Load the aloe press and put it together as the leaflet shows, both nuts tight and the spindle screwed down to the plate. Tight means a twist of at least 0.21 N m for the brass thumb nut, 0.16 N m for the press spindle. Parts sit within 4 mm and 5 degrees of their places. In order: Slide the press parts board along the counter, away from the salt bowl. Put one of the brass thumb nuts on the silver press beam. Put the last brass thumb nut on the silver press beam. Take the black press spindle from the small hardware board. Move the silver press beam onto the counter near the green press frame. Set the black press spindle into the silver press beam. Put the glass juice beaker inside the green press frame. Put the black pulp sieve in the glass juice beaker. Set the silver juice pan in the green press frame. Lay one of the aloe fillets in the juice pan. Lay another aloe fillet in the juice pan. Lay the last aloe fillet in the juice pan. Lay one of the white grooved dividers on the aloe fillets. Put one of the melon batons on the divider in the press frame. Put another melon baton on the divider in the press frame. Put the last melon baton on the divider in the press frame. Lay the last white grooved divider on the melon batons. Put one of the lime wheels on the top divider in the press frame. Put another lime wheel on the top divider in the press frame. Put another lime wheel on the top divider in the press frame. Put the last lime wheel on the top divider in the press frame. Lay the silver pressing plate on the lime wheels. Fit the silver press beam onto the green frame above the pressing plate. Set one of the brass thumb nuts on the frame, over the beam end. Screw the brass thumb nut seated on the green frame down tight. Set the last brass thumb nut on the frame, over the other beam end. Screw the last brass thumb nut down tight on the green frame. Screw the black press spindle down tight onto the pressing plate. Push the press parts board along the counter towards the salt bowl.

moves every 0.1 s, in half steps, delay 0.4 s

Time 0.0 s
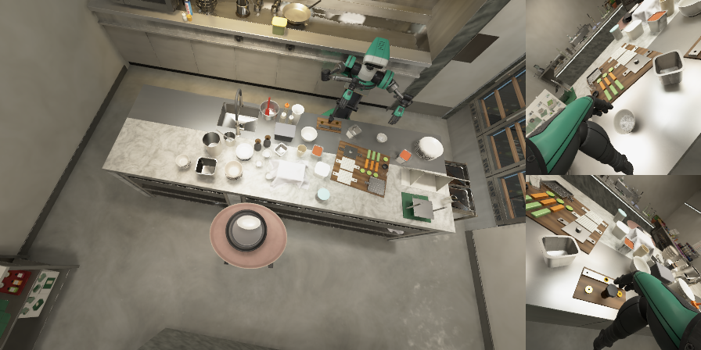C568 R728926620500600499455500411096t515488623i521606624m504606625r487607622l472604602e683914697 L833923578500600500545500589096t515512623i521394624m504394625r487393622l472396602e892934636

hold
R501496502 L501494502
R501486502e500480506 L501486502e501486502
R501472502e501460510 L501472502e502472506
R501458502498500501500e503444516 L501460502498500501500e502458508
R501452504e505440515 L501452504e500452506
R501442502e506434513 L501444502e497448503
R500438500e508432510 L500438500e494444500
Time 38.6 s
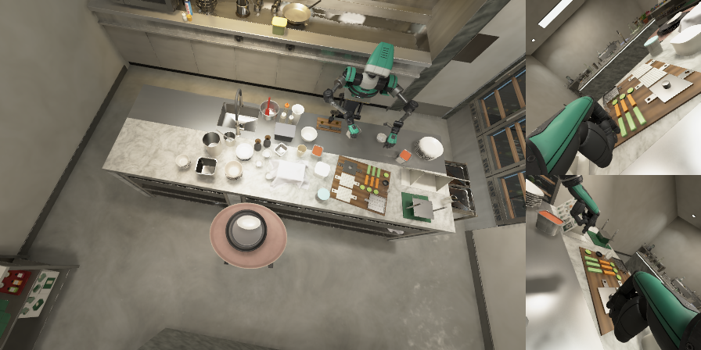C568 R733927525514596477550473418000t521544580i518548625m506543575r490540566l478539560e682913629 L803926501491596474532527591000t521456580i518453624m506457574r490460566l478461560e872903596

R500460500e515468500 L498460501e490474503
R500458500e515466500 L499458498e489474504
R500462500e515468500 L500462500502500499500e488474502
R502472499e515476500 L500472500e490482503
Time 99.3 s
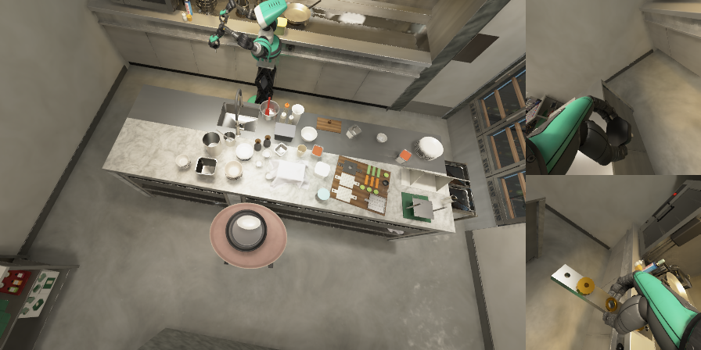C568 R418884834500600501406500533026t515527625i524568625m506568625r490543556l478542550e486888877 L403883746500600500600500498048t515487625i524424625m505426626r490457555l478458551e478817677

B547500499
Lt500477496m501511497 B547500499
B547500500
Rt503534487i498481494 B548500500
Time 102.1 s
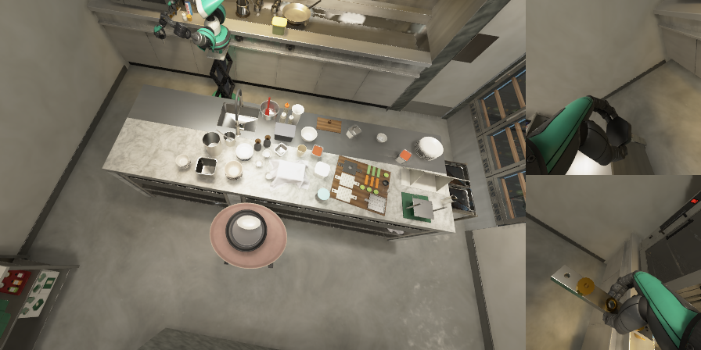C568 R287884859500600501406500533026t515527625i523568625m506568625r490543556l478542550e355888901 L270884771500600500600500497048t515487625i524424625m507425626r490457555l478458551e346817702

B543500499
B543500500
Lt501477496 B542500500
B541500500
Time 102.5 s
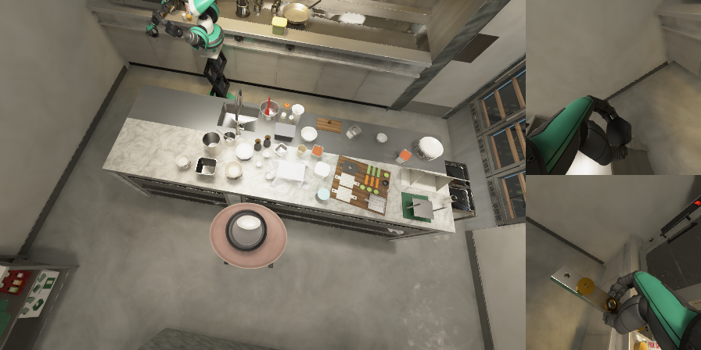C568 R272884862500600501406500533026t515527625i523568625m506568625r490543556l478542550e337888904 L255883773500600500600500497048t515487625i524424625m507425626r490457555l478458551e328817705

B540500499
B539500499
B538500500
B537500500
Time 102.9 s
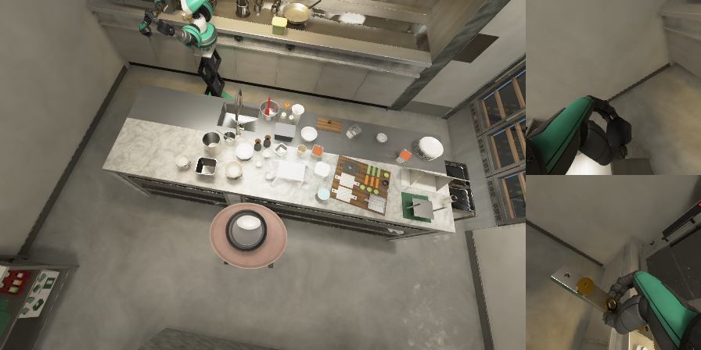C568 R253884866500600501406500534026t515527625i523568625m506568625r490543556l478542550e321888908 L236883777500600500600500497048t515487625i524424625m507425626r490457555l478458551e311817708

B537500500
B536500499
B535500500
B533500500
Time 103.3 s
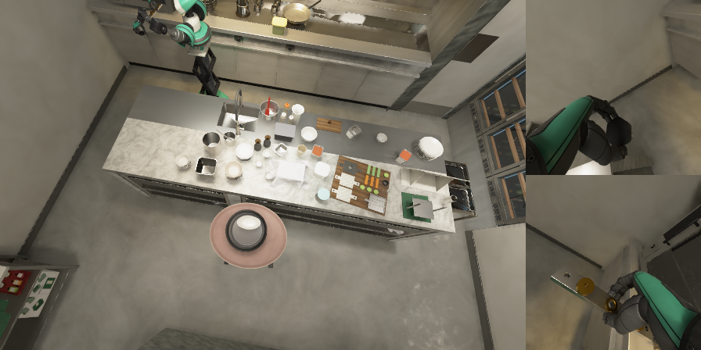C568 R239884869500600501406500534026t515527625i523568625m506568625r490543556l478542550e305888911 L222883780500600500600500496048t515487625i524424625m507425626r490457555l478458551e295817711

B533500500
B531500499
B531500500
B529500500
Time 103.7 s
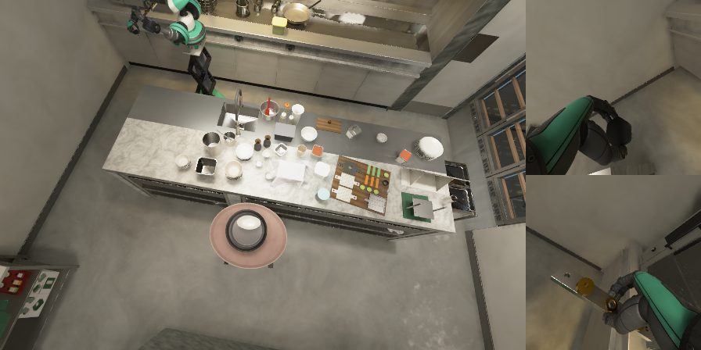C568 R223884872500600501406500534026t515527625i523568625m506568625r490543556l478542550e291888913 L206883783500600500600500496048t515487625i524424625m507425626r490457555l478458551e281817714

B528500500
B527500499
B526500500
B525500500
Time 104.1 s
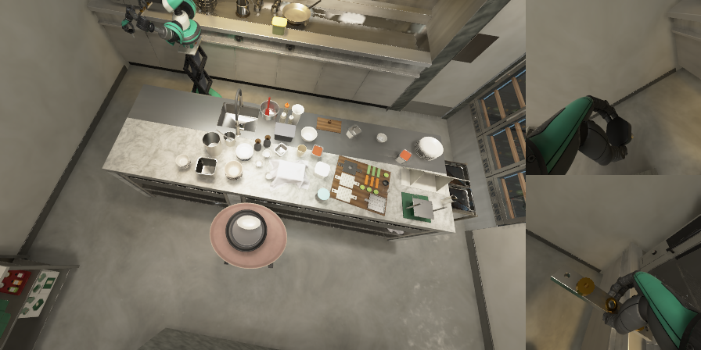C568 R211884874500600501406500534026t515527625i523568625m506568625r490543556l478542550e279888916 L194883786500600500600500496048t515487625i524424625m507425626r490457555l478458551e268817716

B523500500
B522500500
B520500500
B519500500
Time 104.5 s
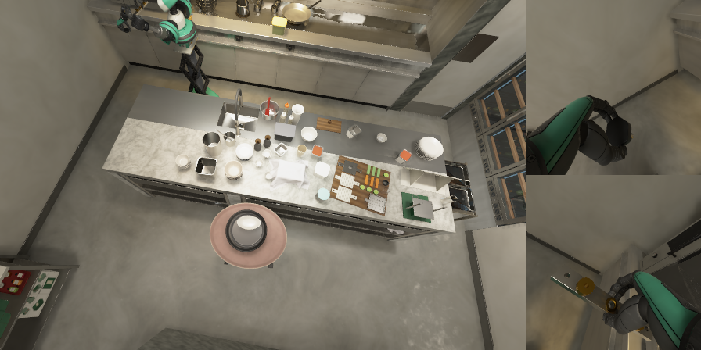C568 R200884876500600501406500534026t515527625i523568625m506568625r490543556l478542550e268888918 L183883788500600500600500496048t515487625i524424625m507425626r490457555l478458551e257817719

B518500500
B517500500
B516500500
B514500500
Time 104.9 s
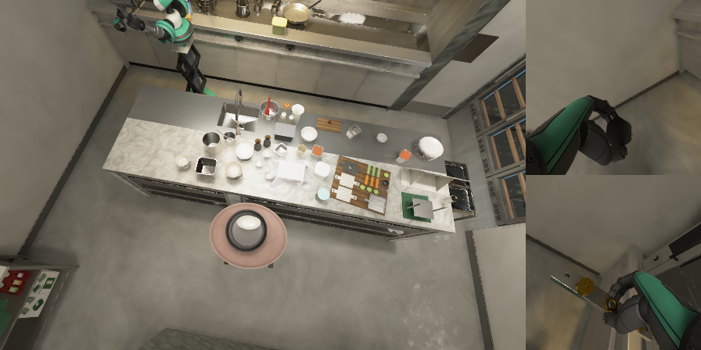C568 R191884878500600501406500534026t515527625i523568625m506568625r490543556l478542550e259888919 L174883789500600500600500496048t515487625i524424625m507425626r490457555l478458551e249817720

B513500500
B512500499
B510500499
B508500500
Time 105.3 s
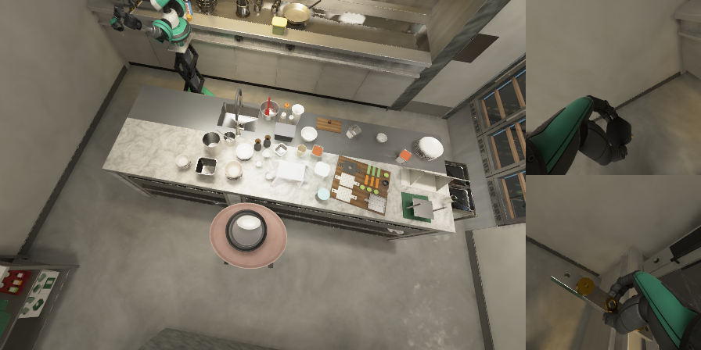C568 R184884879500600501406500534026t515527625i523568625m506568625r490543556l478542550e252888921 L167883791500600500600500496048t515487625i524424625m507425626r490457555l478458551e242817722

B507500500
B506500500
B504500500
B503500500
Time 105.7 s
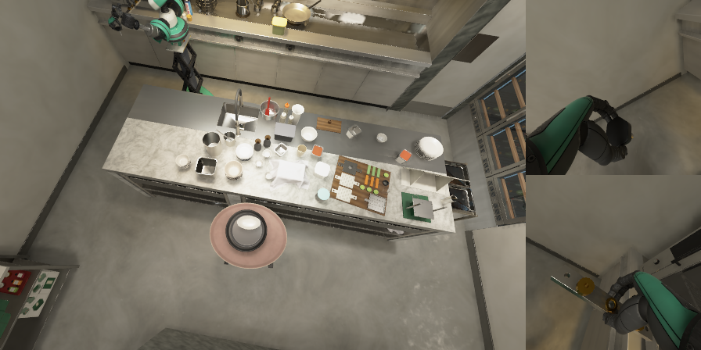C568 R180884880500600501406500534026t515527625i523568625m506568625r490543556l478542550e248888922 L162883792500600500600500496048t515487625i524424625m507425626r490457555l478458551e237817723

hold
hold
Lt500477496i499511498m499511496
hold
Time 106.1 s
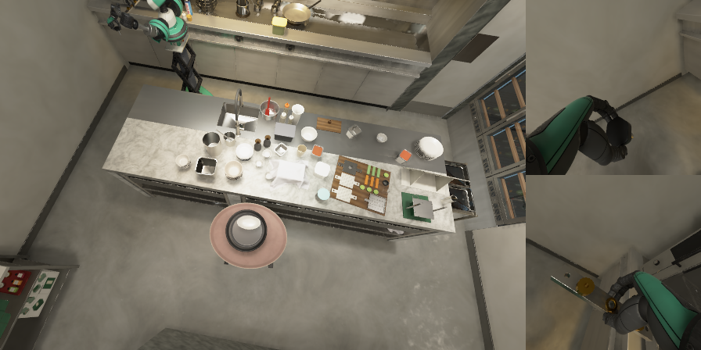C568 R177884881500600501406500534026t515527625i523568625m506568625r490543556l478542550e245888922 L160883792500600500600500496048t515487625i524424625m507425626r490457555l478458551e235817723

hold
hold
hold
B503500501
